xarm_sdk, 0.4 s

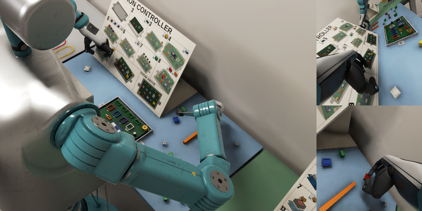R 528 -180 835, 3 1 -100, 94 34 3, 4, tips 18 34 106, 18 60 108, 6 44 63. L 408 295 881, 2 -2 -100, -50 86 -3, 23, tips 17 -20 106, 17 -73 108, 6 -44 74. Base. Camera -134 -653 1917, 42 47 -78, 76 -65 1
right.set_servo_cartesian([528.4, -179.9, 834.5, 178.3, -0.1, 110.0])
right.set_gripper_position(32)
right.move_thumb(17.6, 33.6, 106.2)
right.move_index(18.1, 60.0, 107.8)
right.move_middle(6.4, 44.4, 63.3)
left.set_servo_cartesian([407.9, 294.9, 880.7, -178.4, 0.1, -149.8])
left.set_gripper_position(202)
left.move_thumb(16.7, -20.5, 106.5)
left.move_index(16.6, -73.0, 107.7)
left.move_middle(6.5, -43.5, 73.9)
base.move(0.0, 0.0, 0.0)

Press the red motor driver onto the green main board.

right.set_servo_cartesian([453.5, -118.4, 849.1, 178.3, -0.1, 104.5])
right.set_gripper_position(0)
right.move_thumb(18.4, 40.8, 102.6)
right.move_index(19.2, 53.2, 104.6)
right.move_middle(6.5, 44.5, 63.3)
left.set_servo_cartesian([407.8, 295.0, 880.7, -178.4, 0.1, -149.8])
left.set_gripper_position(206)
left.move_thumb(16.6, -20.3, 106.4)
left.move_index(16.7, -73.1, 107.7)
left.move_middle(6.5, -43.5, 74.1)
